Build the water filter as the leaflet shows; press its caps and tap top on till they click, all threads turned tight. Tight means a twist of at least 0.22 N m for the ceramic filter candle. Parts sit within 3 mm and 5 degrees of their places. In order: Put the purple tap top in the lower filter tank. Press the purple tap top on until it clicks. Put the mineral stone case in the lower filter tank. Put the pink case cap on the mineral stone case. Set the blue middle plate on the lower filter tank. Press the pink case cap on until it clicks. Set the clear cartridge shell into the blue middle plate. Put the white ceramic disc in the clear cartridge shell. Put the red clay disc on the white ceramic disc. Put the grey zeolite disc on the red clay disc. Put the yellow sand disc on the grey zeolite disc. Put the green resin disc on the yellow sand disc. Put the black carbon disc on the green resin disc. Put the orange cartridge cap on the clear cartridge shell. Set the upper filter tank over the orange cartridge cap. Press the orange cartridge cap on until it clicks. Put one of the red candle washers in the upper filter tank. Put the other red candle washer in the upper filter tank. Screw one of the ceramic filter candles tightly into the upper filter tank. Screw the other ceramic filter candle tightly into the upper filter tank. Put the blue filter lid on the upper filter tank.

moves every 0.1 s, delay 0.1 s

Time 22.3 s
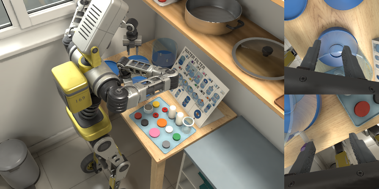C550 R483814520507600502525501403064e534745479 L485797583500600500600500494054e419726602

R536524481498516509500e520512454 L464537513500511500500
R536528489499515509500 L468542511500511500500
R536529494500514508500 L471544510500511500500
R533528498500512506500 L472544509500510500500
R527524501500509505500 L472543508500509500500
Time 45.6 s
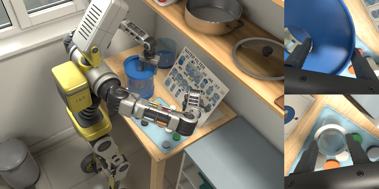C550 R566826475500600500489500401052e546743412 L512803549500600500592500461079e455730590

R500500500500500500490
R500498500500500500490 L500498500
R500487498 L500488500
R499473497 L500476502500499500500e497484501
R496460492 L501469512500495500500
R491453489 L502469525500491500460
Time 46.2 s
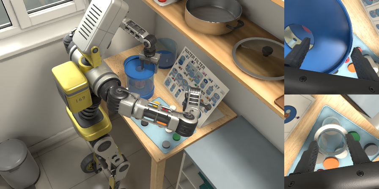C550 R566820474500600500489500401052e545741410 L512798550500600500592500461078e455727590

R484452495 L504479538500488500460
R478454505e499482495 L505492546500485500460
R474458516 L505503549500483501486
R471463524 L506509549500481501500
R470469529 L506515548500480500500
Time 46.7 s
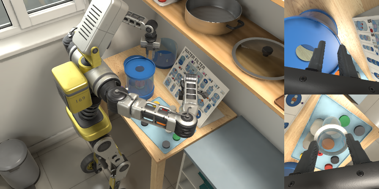C550 R556795475500600500489500401052e544731404 L514789570500600500599500485025e447724594

R470472533 L506519546501481499500e497508502
R470475537 L506522545501481500500e503509499
R470478539 L506522544501481500500
R471481540 L506522544500482500500
R471482541 L506519544500484500500
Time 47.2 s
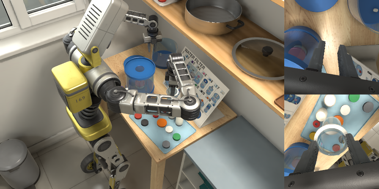C550 R540779493500600499489499401052e549725422 L518799596499600500597501523025e447730595

R471485542 L505517540501487499500
R471486543e496488548 L505514534501490499500
R471488543e492488548 L505509525501493500500
R472490544e488491548 L503506516
R472493544e484494549 L501503508
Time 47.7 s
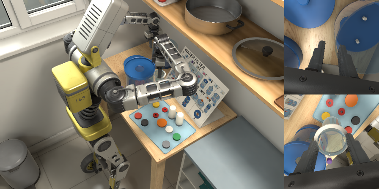C550 R524771517500600499489499401052e548719450 L520808616500600500589500545025e456737589

R472494545 L500501503
R472497545 L501499500500500499500
R473500544
R475504541 L500500500
R479506536
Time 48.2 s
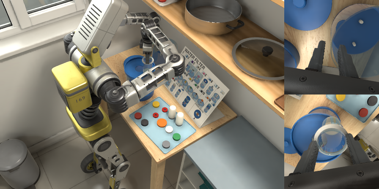C550 R508769542500600499488499401052e536717476 L521809618500600500589500545025e457738589

R485506526
R491504516
R496502508
hold
hold
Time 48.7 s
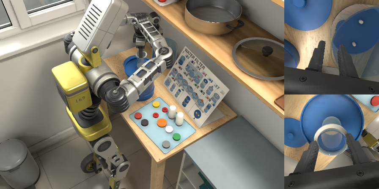C550 R500771555500600500489500401052e527719488 L521809618500600500589500545025e457738589

hold
hold
R496505500
R493511500
R494513500
R497512500
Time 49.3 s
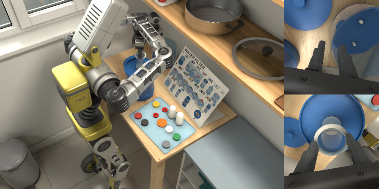C550 R499773555500600500488500401052e527720488 L521809618500600500589500545025e457738589

R499511500
R500510500
R500507500
hold
hold
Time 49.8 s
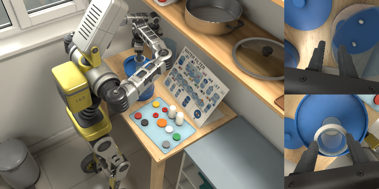C550 R498779555500600500489500401052e527723489 L521809618500600500589500545025e457738589

hold
R500509500
R500520501
R500526501
R500527500
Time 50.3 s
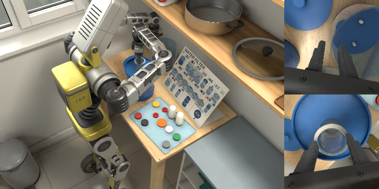C550 R498785555500600500489500401052e527725489 L521809618500600500589500545025e457738589

R500527500
R500526500
R500520500
R500513500
R500506500
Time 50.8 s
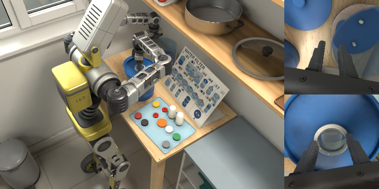C550 R498798555500600500489500401052e526732490 L521809618500600500589500545025e457738589

hold
hold
R500501500500500500510
hold
hold
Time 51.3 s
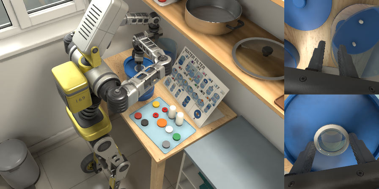C550 R498799555500600500489500401062e526733490 L521809618500600500589500545025e457738589

hold
R500492499
R501480498
R507473488
R514474472500501499500
R520483460500502498491
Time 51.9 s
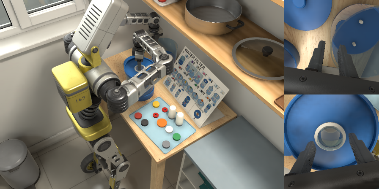C550 R499792553500600500489500401062e529729487 L521809618500600500589500545025e457738589

R522495453499503498500
R521506452499503499500
R520514453499502498500
R519521454499503498500
R518526456499503498500
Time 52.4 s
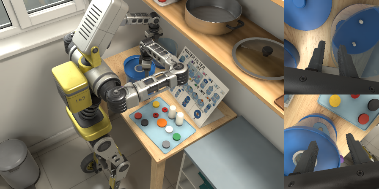C550 R511791528504600500484500401053e543726466 L521809618500600500589500545025e457738589

R518530458499503498500e511509465
R517532461499503498500e509509467
R517533462499503498500
R518534463499503497500
R519535465499503497500
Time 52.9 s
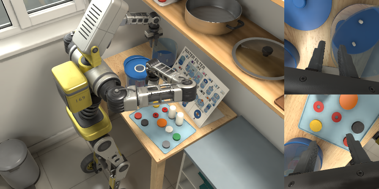C550 R520807505508600498478500402053e549732446 L521808618500600500589500545025e457738589

R520535466499502498500
R521535466499502498500
R523535467500503498500
R524532469500502498500
R523528472499501499500
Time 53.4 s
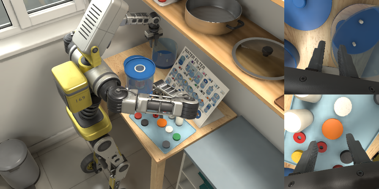C550 R532827486512599497473500404053e549740428 L521809618500600500589500545025e457738589

R518522478499501499500
R513515484500501499500
R508508491
hold
R501500500
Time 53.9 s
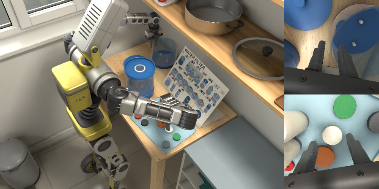C550 R541838475513599496472500404053e547743419 L521809618500600500589500545025e457738589

hold
hold
R500510500e501503506
R500521500
R500523500
R500519500
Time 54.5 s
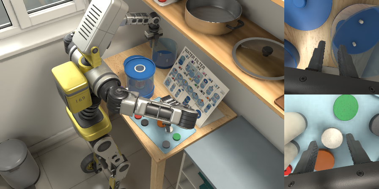C550 R541842475513599496472500404053e548745421 L521809618500600500589500545025e457739589

R500511500
hold
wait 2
R500500500500500500460
R500500500500500500460
R500500500500500500460
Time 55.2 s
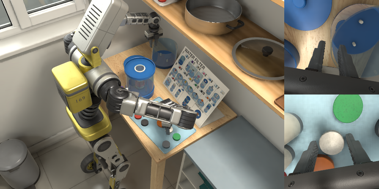C550 R541848475513599496472500404053e547748423 L521809618500600500589500545025e457738589

hold
R500500500500500500460
R500500500500500500490
R499493501500500500490
R498481503500500500490
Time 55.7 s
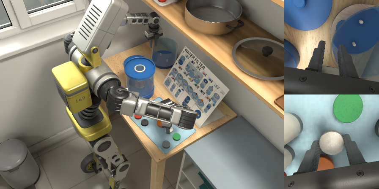C550 R541847475513599496472500404043e547748423 L521809618500600500589500545025e457739589

R495468509
R490460518
R485458525
R483460529e505483524
R482462532e504484530
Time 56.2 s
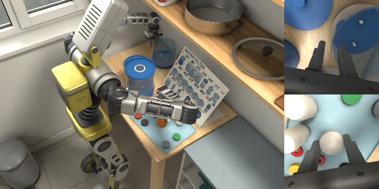C550 R535828484513599496472500404043e549741424 L521809618500600500589500545025e457739589

R482462533e503483530
R482464534
R481466535
R480467536
R480468538
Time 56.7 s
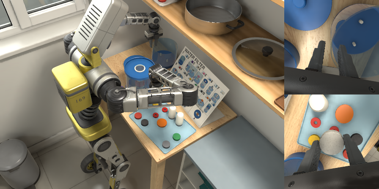C550 R525808503513599496472500404043e550732442 L521809618500600500589500545025e457739589

R480470539
R480473540
R480476542
R479480544
R478485546
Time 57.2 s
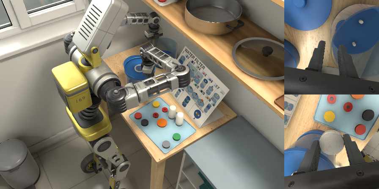C550 R514792526513599496472500404043e544726464 L521809618500600500589500545025e457739589

R478491547
R479496545
R481500540
R485502532
R489502523
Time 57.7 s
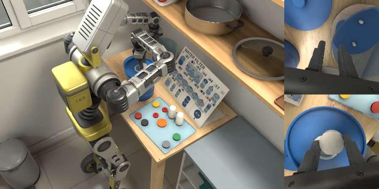C550 R502789550513599495472499404043e529726487 L521809618500600500589500545025e457739589

R494501513
R498501505
hold
hold
hold
R497505501
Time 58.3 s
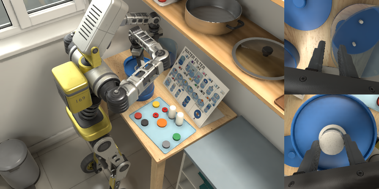C550 R500789555513599496472500404043e524727492 L521809618500600500589500545025e457739589

R494509502
R495511501
R499510500
R500510500
R500510500
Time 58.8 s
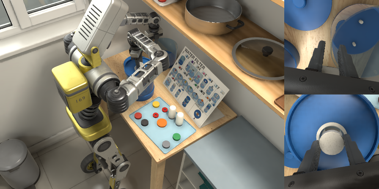C550 R498794555513599496472500404043e522729493 L521809618500600500589500545025e457739589

R500507500
hold
hold
hold
R500500500500500500510
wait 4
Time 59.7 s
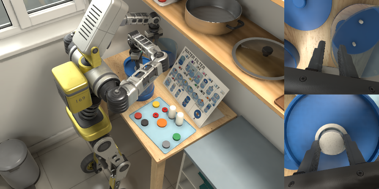C550 R498797555513599496472500404043e522731493 L521809618500600500589500545025e457739589

hold
hold
hold
R500493499
R500480495
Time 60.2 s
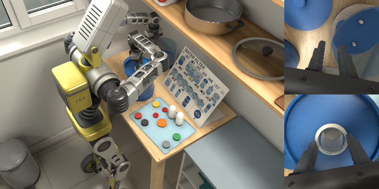C550 R498796555513599496472500404053e522731493 L521809618500600500589500545025e457739589

R500474483
R499477465500500501500
R498486452500500503500
R497496447501501503500
R497508448501501503500
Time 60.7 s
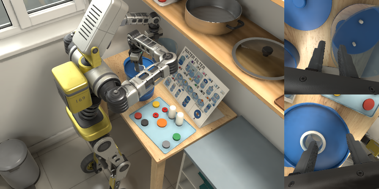C550 R498786538511599497472500404053e532724483 L521809618500600500589500545025e457739589

R497519451500500504500
R497530455500500504500
R497538462500500504500
R497544469500500504500e509522480
R498548475500500503500
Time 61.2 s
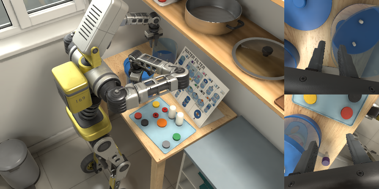C550 R496801514504600499472500404053e543730466 L521809618500600500589500545025e457739589

R498549479501500503500
R498550481
R499549484500500502500
R500545487500500501500
R500535490
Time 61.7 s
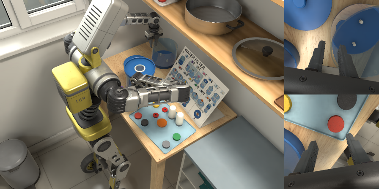C550 R495828503500600500471500404053e545746458 L521809618500600500589500545025e457739589

R500524493
R500514496
R500506498
hold
hold
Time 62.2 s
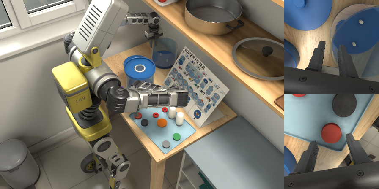C550 R495838500500600500472500404053e544753456 L521809618500600500589500545025e457739589

R500510500
R501520500
R500523501
R500520501
R500511500
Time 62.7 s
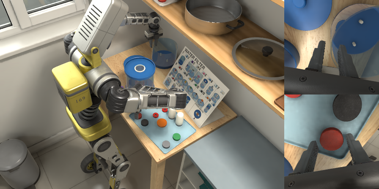C550 R495846501500600500471500404053e542757457 L521809618500600500589500545025e457739589

hold
R500500500
hold
R500500500500500500460
R500500500500500500460
R500500500500500500460
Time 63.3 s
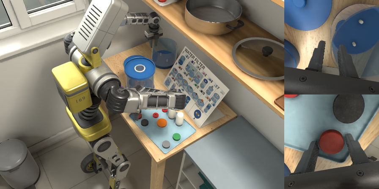C550 R495848501500600500471500404044e541759457 L521809618500600500589500545025e457739589

R500500500500500500490
R500497500500500500490
R500486501500500500490
R500472502e506481501
R500458505e508473502
R501450509e507470504
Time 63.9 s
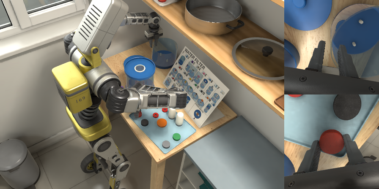C550 R495841501500600500472500404043e543755457 L521809618500600500589500545025e457738589

R501447513e506468506
R501447515
R501449518
R501450521
R501452525
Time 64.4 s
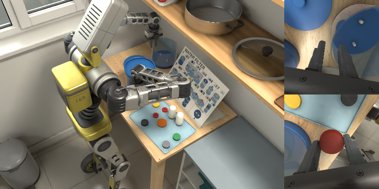C550 R496812508500600500471500404043e546738460 L521809618500600500589500545025e457738589

R502456530
R504464538
R504473545
R504485551
R505495553
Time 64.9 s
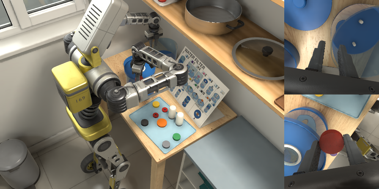C550 R497790527500600499472499404043e541727471 L521809618500600500589500545025e457738589

R505500550
R505502544
R504502532
R502502521
R501501510
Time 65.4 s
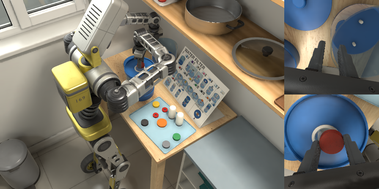C550 R500789552500600499472499404043e529728487 L521809618500600500589500545025e457738589

R501501503
hold
hold
R497505501
R494510502
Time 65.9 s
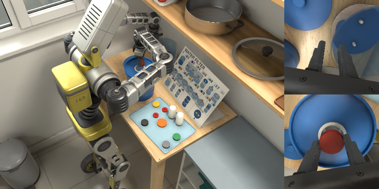C550 R500789555500600500472500404043e528729488 L521809618500600500589500545025e457738589

R495512502
R498511501
R499511500
R499511500
R500507500
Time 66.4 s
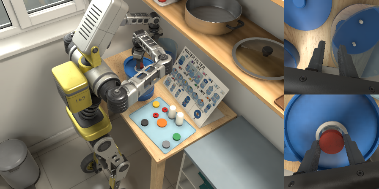C550 R498795555500600500472500404043e526732490 L521809618500600500589500545025e457738589

hold
hold
hold
R500500500500500500510
hold
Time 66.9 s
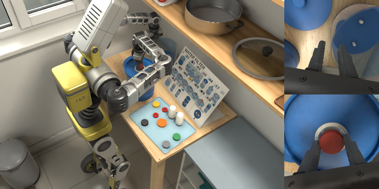C550 R498797555500600500472500404044e526733490 L521809618500600500589500545025e457738589

hold
hold
R501493498
R502480495
R506475484
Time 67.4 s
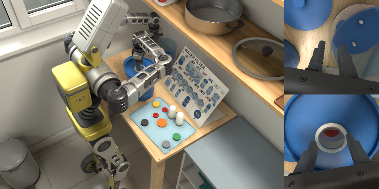C550 R498795555500600500472500404053e527732489 L521809618500600500589500545025e457738589

R511481466
R517492453500499500500
R518502450
R517511450499499500500
R517518451499498500500
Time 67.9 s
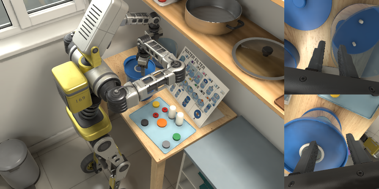C550 R506789533500600501473501404053e540727473 L521809618500600500589500545025e457738589

R517522452
R516525453e515508456
R515527455499499501500e511507457
R515528456499498500500e508510457 Le500500500
R515529457
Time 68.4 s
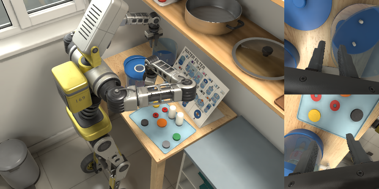C550 R515802507500600500475500403053e549731448 L521809618500600500589500545025e457738589

R515530457500499500500
R515530457
R515530457500498500500
R515529457
R516528457499499500500
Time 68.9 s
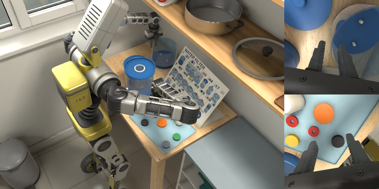C550 R523819483500600500478500402053e549738423 L521809618500600500589500545025e457738589

R516527456
R516526455500499500500e485499459
R516523456
R515520461
R512516468
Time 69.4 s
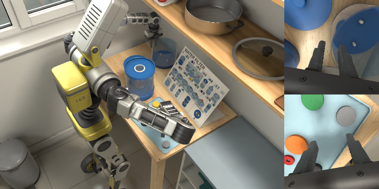C550 R532833459500600500479500402053e541740400 L521809618500600500589500545025e457738589

R508511478499499500500
R505506487
hold
hold
hold
